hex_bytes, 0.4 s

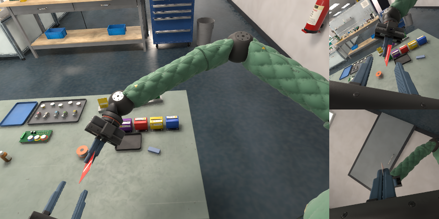R -244 481 300, -36 26 -90, 75 66 -11, 0. L -239 438 187, -2 20 98, 74 66 -11, 44. Camera 791, -3 69 72, 100 5 0

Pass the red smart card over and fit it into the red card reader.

800800801800800800FFB7F1882A7B800800800C6F
